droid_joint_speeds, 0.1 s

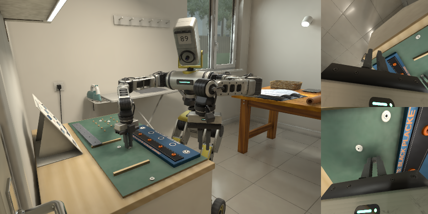R joints 89 14 -100 64 -86 80 -32, 543 -73 826, 0 0 -100, -99 15 0, 14. L joints 95 43 -89 63 92 -96 -139, 555 335 931, 0 0 -100, 37 -93 0, 14. Torso joints 336. Base. Camera 1158 608 1245, -77 -59 -25, -60 80 -4

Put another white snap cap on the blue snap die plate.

[0.00, -0.01, 0.00, -0.01, 0.00, 0.01, 0.00, 1.00, 0.00, 0.00, 0.00, 0.00, 0.00, 0.00, 0.00, 0.88, 0.000, 0.000, 0.000, 0.00]
